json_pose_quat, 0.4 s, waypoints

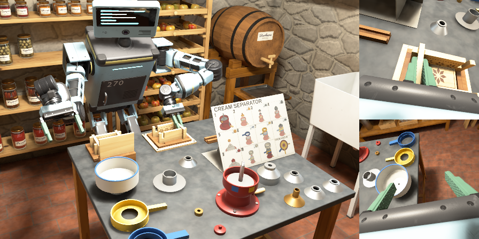R 705 -453 249, 75 12 -65, 15 -99 0, 110. L 519 139 66, 81 0 -59, 0 -100 0, 11. Base. Camera 1889 -671 892, -77 45 -44, 49 87 5
{"right": {"position": [0.705, -0.453, 0.249], "rotation": [0.034, -0.906, -0.069, -0.417], "gripper": 0.110}, "left": {"position": [0.519, 0.139, 0.066], "rotation": [0.000, -0.890, 0.003, -0.456], "gripper": 0.011}, "base": [0.000, 0.000, 0.000]}

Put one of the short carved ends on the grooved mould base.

{"left": {"position": [0.520, 0.139, 0.063], "rotation": [0.001, -0.894, 0.003, -0.449], "gripper": 0.000}}
